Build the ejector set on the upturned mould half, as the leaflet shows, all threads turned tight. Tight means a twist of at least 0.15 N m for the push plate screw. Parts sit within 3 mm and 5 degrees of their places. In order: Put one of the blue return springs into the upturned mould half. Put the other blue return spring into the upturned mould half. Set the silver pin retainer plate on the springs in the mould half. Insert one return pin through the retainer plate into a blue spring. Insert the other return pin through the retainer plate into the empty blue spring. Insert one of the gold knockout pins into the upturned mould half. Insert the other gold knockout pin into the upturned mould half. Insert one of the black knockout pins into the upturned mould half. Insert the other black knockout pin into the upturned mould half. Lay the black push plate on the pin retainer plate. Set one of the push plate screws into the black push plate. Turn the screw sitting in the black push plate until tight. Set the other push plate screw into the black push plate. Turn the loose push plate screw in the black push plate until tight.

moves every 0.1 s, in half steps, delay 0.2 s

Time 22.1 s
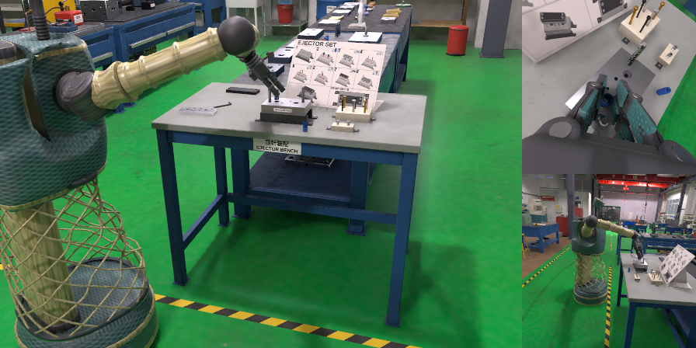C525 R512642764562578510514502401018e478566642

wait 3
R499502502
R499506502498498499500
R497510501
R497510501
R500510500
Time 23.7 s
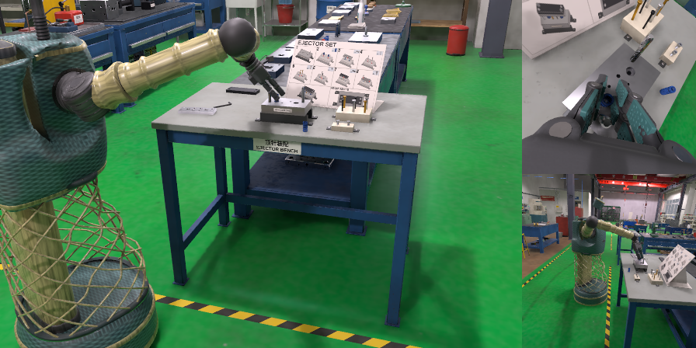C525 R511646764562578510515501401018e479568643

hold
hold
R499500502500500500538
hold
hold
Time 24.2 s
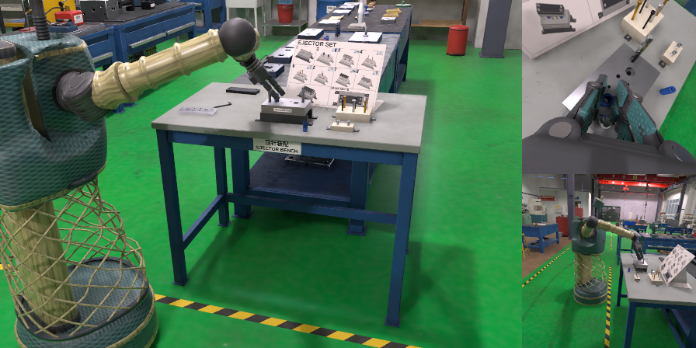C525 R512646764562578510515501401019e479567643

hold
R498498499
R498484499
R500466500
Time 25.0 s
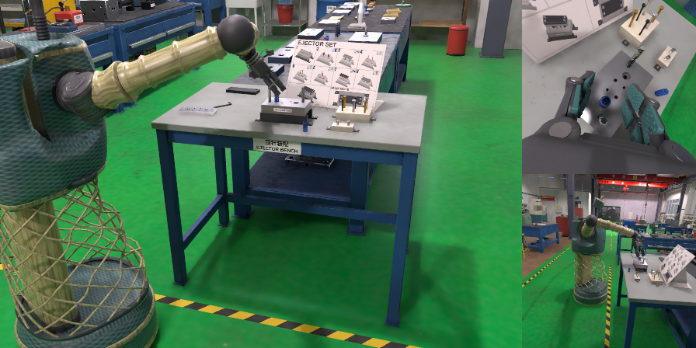C525 R512636764562578510515501401057e477564641

R537470443501506498500
R554490418499512497500
R564510402498514499500
R566524399498514499500e499538421
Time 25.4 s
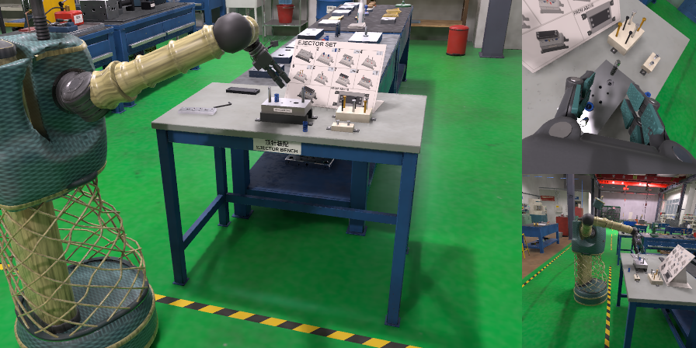C525 R519629752563577507510501401057e476564630

R565538401499514497500
R561554405497514496500
R548564426496512498500
R532570449498510499500
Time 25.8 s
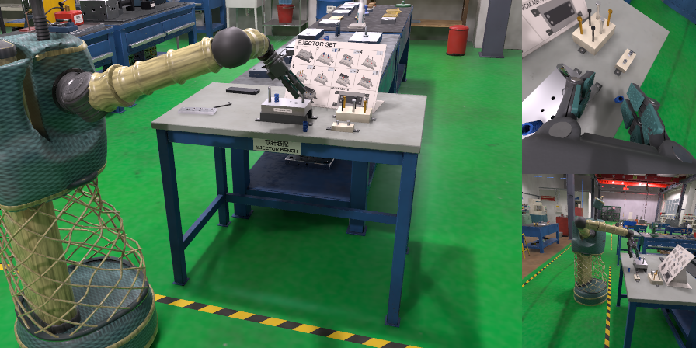C525 R532636733564577501501501400057e476570618

R516558472
R505542489498504499500
R498520499
hold
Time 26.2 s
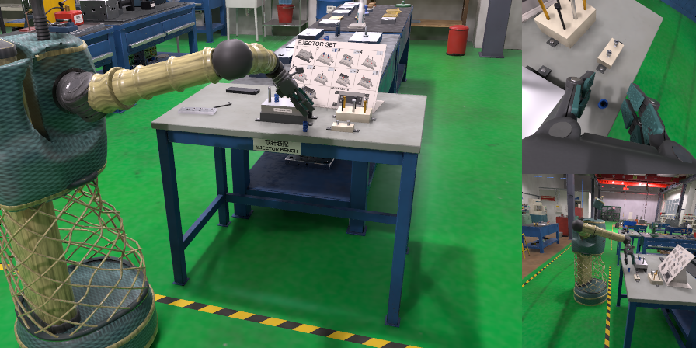C525 R539650723564577497495500400057e476577611

hold
R500498500
R500500500
hold
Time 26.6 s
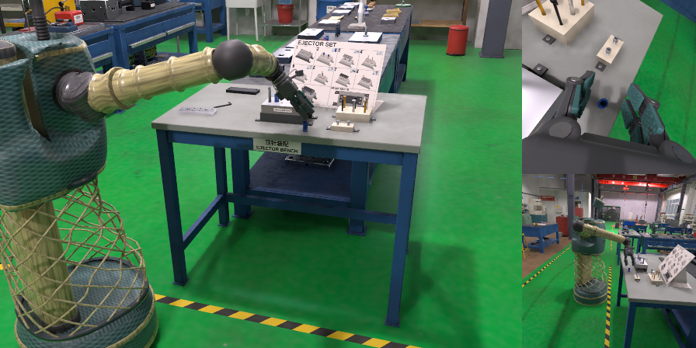C525 R539651723565576496494499400057e477577612

hold
R497510501501500498486
R497524501
R499538502
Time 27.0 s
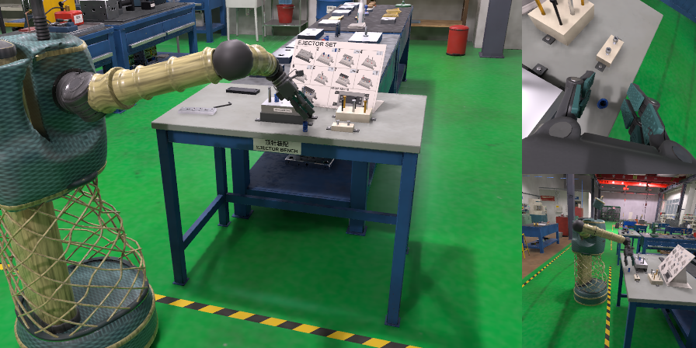C525 R539652723565576496494500400052e477578612

R499542502
R497534501
R497524501
hold
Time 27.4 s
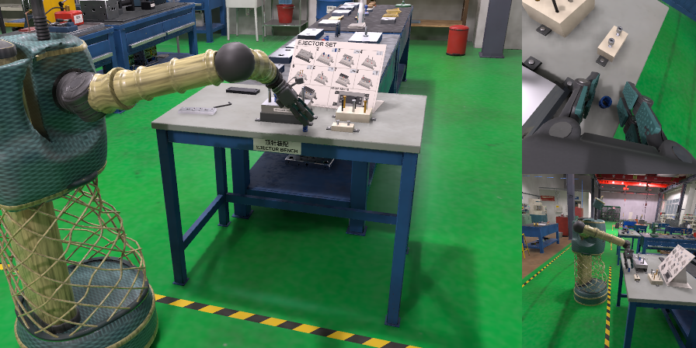C525 R538661723565576496494500400043e478580614

R500502500
hold
hold
R497498501502500501471
hold
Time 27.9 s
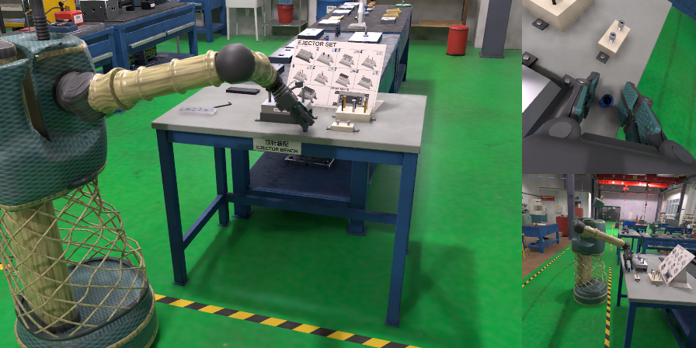C525 R539662723565576496494500400043e478581614

R499498502500500500500
hold
R500500500500500500492
hold
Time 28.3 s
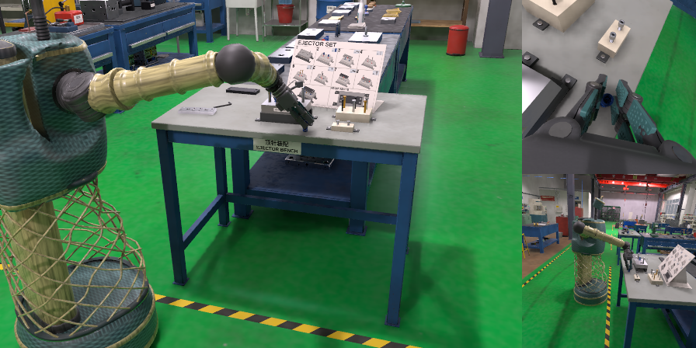C525 R538662723565576497494500400018e478581614

hold
hold
R499484502
R498464504
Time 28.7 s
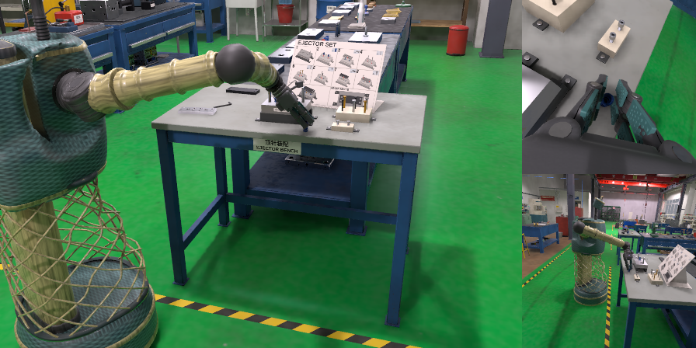C525 R538662723565576497494500400018e478581613

R496438512500496500500
R494420521498494499500
R491404540498490499500e495470511
R486400560500488500500
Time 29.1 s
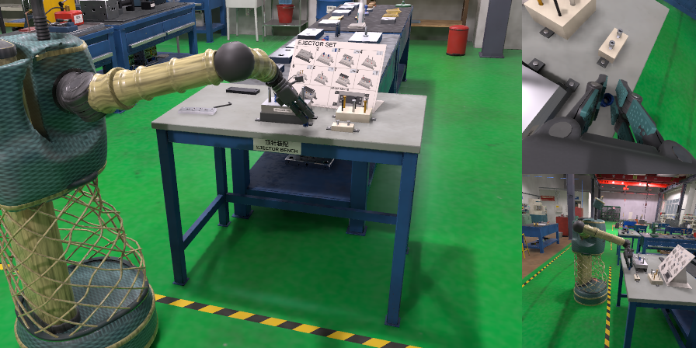C525 R538655724565576497496500400018e477578613

R485406575500486500500
R482414585500486500500
R481428589500486500500
R482442585501486498500
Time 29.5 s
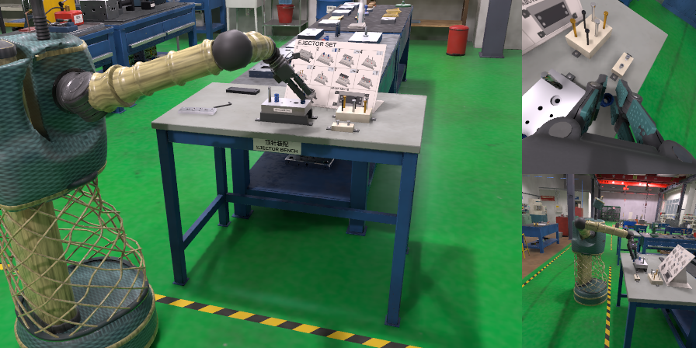C525 R536635736565576503504500400018e476570618

R485470571501490498500
R489496555502494501500
R494530530
R497552510
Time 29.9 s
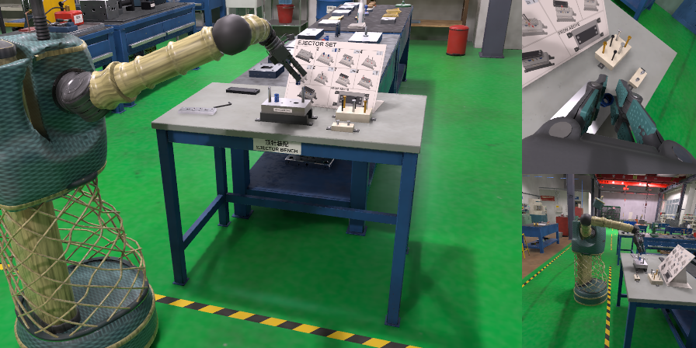C525 R532622753564576508513500401018e476563631

R500566500
R500566500
R497554501
R497536501
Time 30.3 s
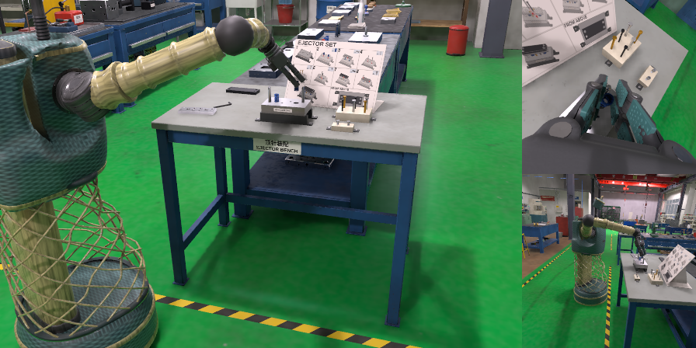C525 R532634757564576510514500401018e478567636

R498516499
hold
hold
R497500501
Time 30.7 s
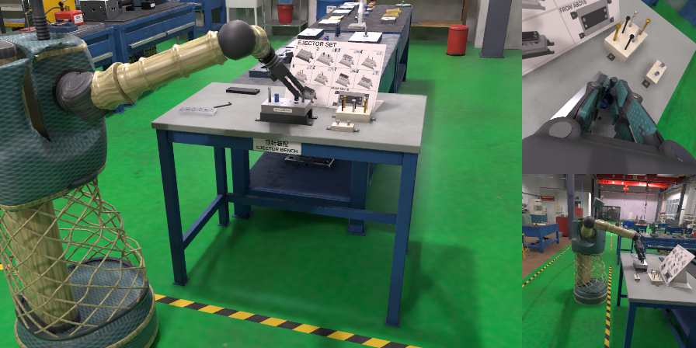C525 R532641758564576510514501401018e479568636

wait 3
R498500499
R496502498501500498500
R496506498
R498508499
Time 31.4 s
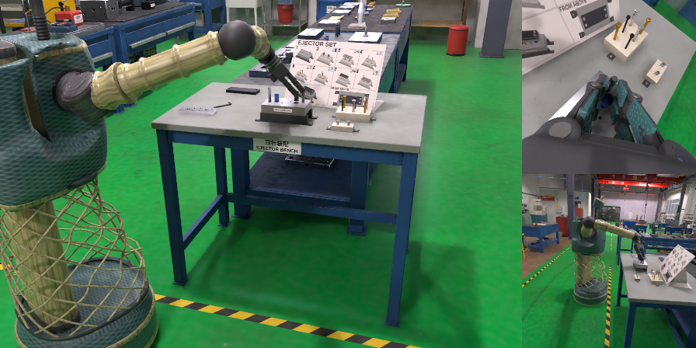C525 R531641757564576510514501401018e479568636

R500508500
R499508502
R499506502
R500506500
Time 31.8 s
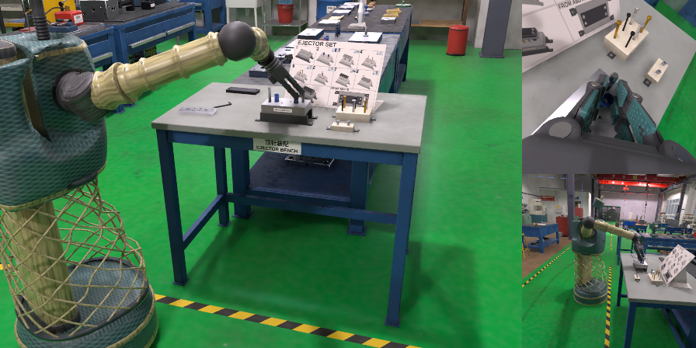C525 R531643757564576510514501401018e479569636

R498506499
R498506499
R497504501
R499502502
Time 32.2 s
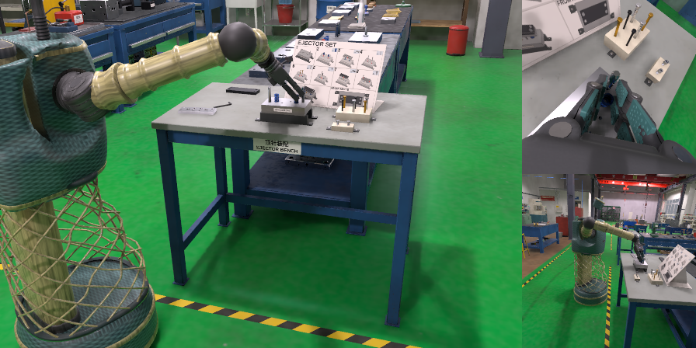C525 R531645757564576510514501401018e479570636

hold
R500500500
hold
hold
hold
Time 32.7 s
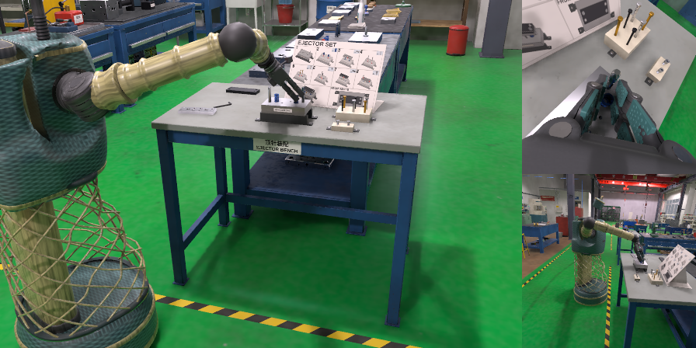C525 R531645757564576510514501401018e479570636

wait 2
R499500502500500500540
R499500502500500500540
R499498502500500500540
R498498499500500500540
R498498499500500500531
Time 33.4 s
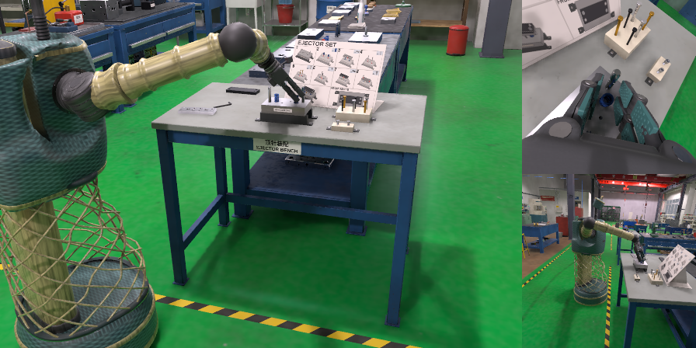C525 R531646757564576510514501401054e479570637

hold
hold
hold
R499494502
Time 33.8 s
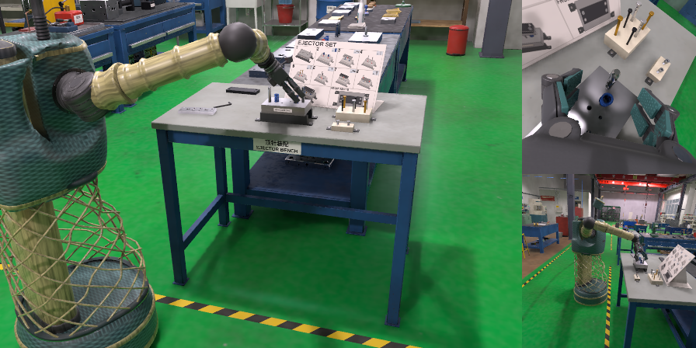C525 R531645757564576510514501401090e479570636

R499480502
R499464502
R497448501
R493442501
R479452507
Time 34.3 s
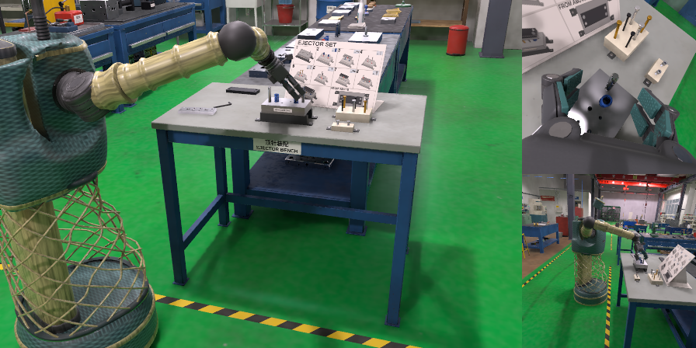C525 R531641757564576510514501401090e479568636

R456466516500502500500
R424482527500504500500
R399490537500506500500
R384500541500510500500
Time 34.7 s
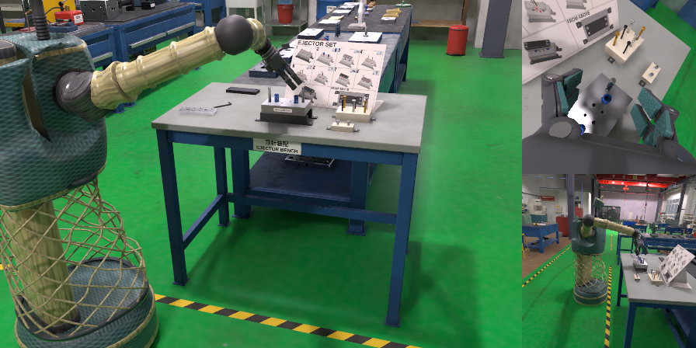C525 R526632759564576510514501401090e477564636

R378508542499512502500
R377516542497512501500e491480581
R377518542497512501500
R378522542498512504500
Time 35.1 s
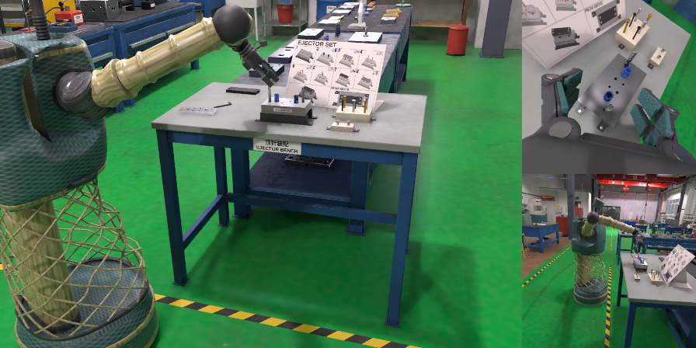C525 R503631767565576506508502400090e475557647

R378522542498512504500
R378524542499512502500
R379526541499514502500
R379528541499514502500
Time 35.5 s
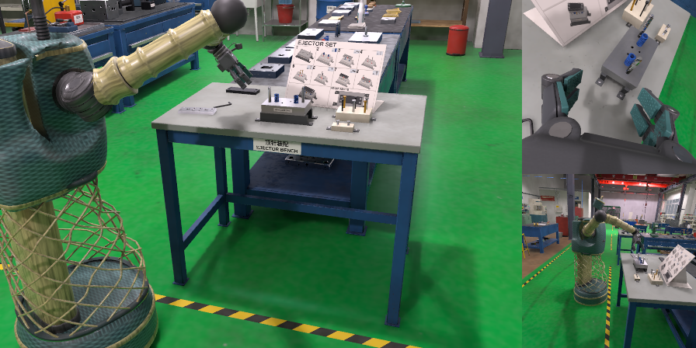C525 R476635775564577499499500400090e471553667

R379528541499512502500e469504603
R381532541500510504500
R387538540500510504500
R400540535499510502500
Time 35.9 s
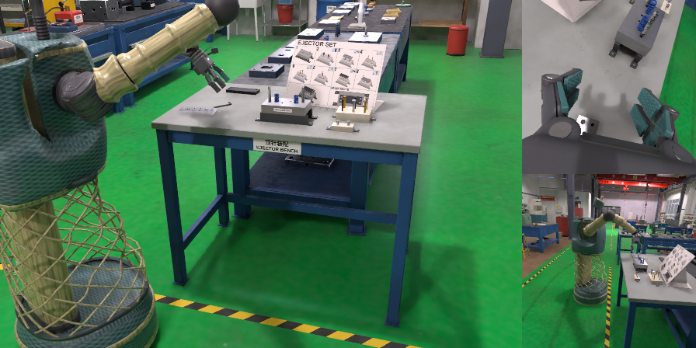C525 R447642785563577492488500401090e463552695

R417540528
R447536516
R474530507
R492516503
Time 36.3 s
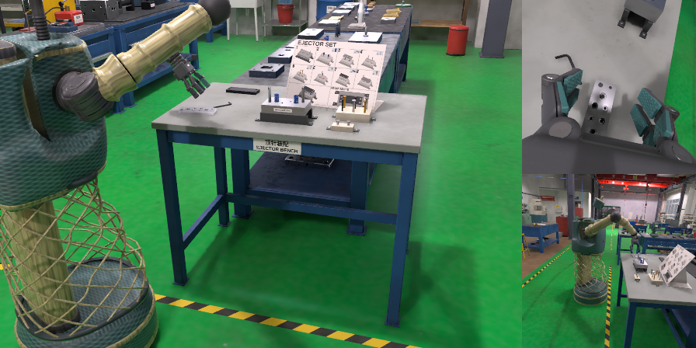C525 R428650792562578489483500402090e456554710

hold
hold
hold
R500500500500502500500
